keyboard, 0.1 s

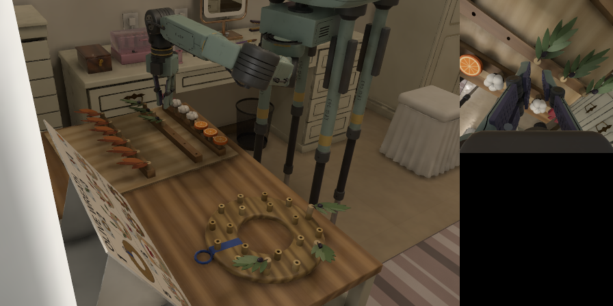R -178 557 1201, 1 100 -1, -94 1 33, 17. Base. Camera 672, 3 52 85, 100 -5 0

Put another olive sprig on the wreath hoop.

-
